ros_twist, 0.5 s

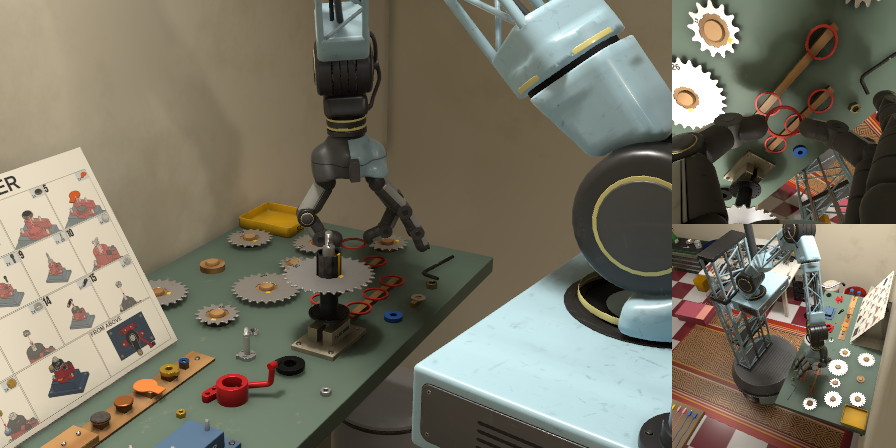R 609 -233 79, -4 -5 -100, -67 -74 6, 32, tips 0 -29 158, 30 102 172, 0 26 160, -30 103 172. Camera -206 791 618, 60 -72 -36, -77 -64 0

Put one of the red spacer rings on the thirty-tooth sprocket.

twist: {linear: {x: -0.077, y: 0.145, z: 0.149}, angular: {x: 0.00, y: -0.01, z: 0.09}}
gripper: {position: 0.017}
thumb: {thumb_x: 0.000, thumb_y: 0.002, thumb_z: -0.001}
index: {index_x: 0.000, index_y: -0.006, index_z: 0.003}
middle: {middle_x: 0.000, middle_y: -0.006, middle_z: -0.003}
ring: {ring_x: 0.000, ring_y: -0.006, ring_z: 0.004}
